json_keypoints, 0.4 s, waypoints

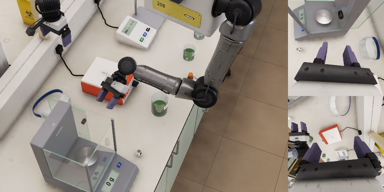R 375 -357 1326, 0 0 -100, 0 -100 0, 94. L 399 -125 1103, 79 -10 -61, -13 -99 0, 46. Base. Camera 1196 601 2527, -51 -34 -79, -56 83 0
{"right": {"points": [374.7, -357.3, 1446.4, 374.9, -300.5, 1326.4, 374.8, -414.5, 1326.5]}, "left": {"points": [305.1, -113.1, 1176.1, 395.1, -157.9, 1102.8, 403.5, -92.6, 1102.8]}, "base": [0.0, 0.0, 0.000]}

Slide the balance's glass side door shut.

{"right": {"points": [374.7, -357.5, 1446.6, 374.9, -300.5, 1326.6, 374.7, -414.5, 1326.6]}, "left": {"points": [356.9, -154.3, 1173.7, 453.8, -180.3, 1100.0, 449.1, -114.6, 1100.1]}, "base": [0.1, 0.0, 0.000]}
